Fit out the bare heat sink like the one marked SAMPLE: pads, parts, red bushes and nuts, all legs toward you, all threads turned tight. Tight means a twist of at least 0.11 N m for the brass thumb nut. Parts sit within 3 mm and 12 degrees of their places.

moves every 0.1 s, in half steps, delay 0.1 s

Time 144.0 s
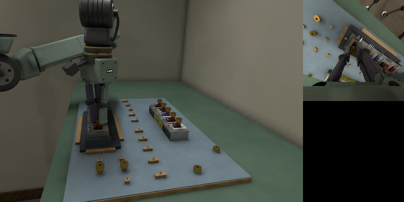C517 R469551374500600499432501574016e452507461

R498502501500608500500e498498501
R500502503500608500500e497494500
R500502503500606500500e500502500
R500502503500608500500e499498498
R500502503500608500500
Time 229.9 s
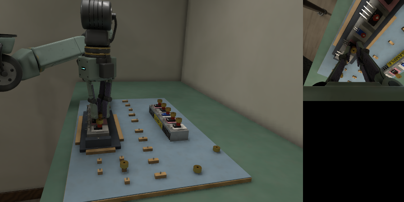C517 R466552385500600500566500575018e444510470

R500500500
R498496501
R500482500
R502466499500496500500
R505464491501482502500
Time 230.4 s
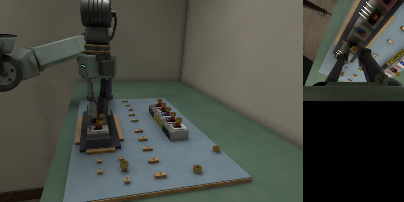C517 R467549385500600500566500575023e444509470

R510470481501464502507
R519482469500444500500
R521494462500432500500
R524500457500424500500
R526500456500420500500e523476461
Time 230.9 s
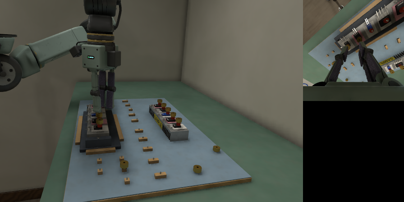C517 R470544378499600500527500596030e446499464

R526500459499422498500e525488464
R524502460499422498500e532504464
R523504458502420499500e531500462
R524510457502420499500e534510459
R526518456499420498500e528504462
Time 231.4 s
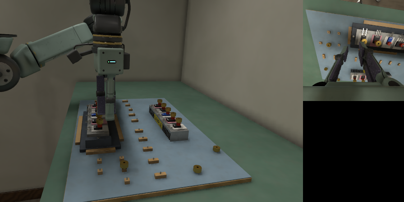C517 R477544366500600501456499590030e453495454

R526524459499420498500e529512463
R526526459500420500500e529514463
R524530457500422500500e524506460
R523530458499422498500e525514461
R523528458500422497500e527520463
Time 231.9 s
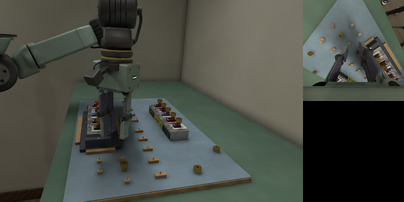C517 R483551355499600501408499538030e460498443

R524526460500424500500
R522524464500430500500
R517518471499446498500
R510512481500466497500
R505506491499482498500
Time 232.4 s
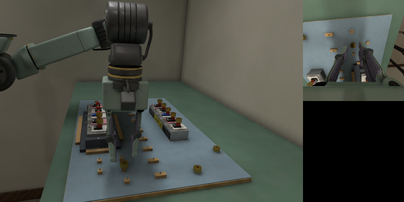C517 R488557345499600500402500479030e465499433

hold
R501502502500500500500
hold
R500500500
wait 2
R498506501
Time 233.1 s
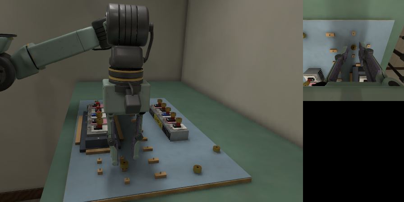C517 R489558344500600500403500475030e465499432

R498512501
R498516501
R498514501
R500512500
R500512500
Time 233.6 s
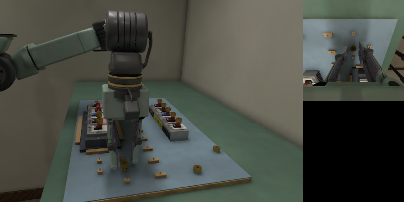C517 R489561345500600500403500475030e465500432

R500510500
R500506500500500500481
hold
hold
hold
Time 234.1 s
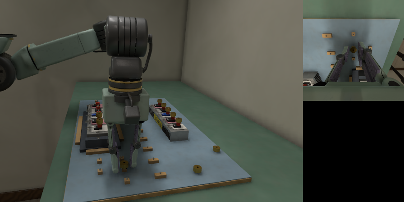C517 R489563345500600500403500475022e466501432

hold
hold
hold
R498492501
R497482503500496500500
R493470511500484500500e496500511
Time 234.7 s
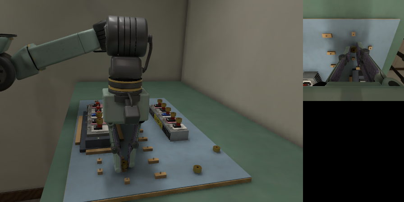C517 R489562345500600500403500475016e466501432

R488464523500470500500e493508523
R482462538500450500500e482492535
R476460550500434500500e475488546
R471460557501426502500e473492550
R471462557501426502500e466484551
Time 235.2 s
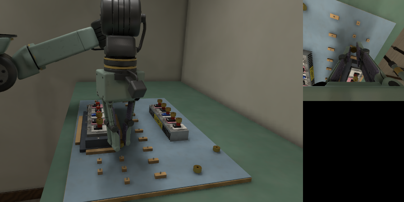C517 R485553352501600500418500442016e462499440

R471462557501426502500e459472548
R470460555501424502500e462486549
R470462555501424502500e461488547
R471464557501424502500e454480548
R471472557501424502500e458492547
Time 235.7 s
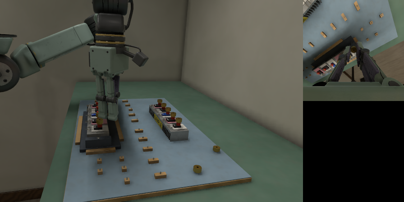C517 R477543367500600500473500404016e452495454

R471486557501424502500e457500548
R473500558501424502500e447492548
R471510557501424502500e448500550
R469520556500424500500e452516549
R471528557500426500500e445510547
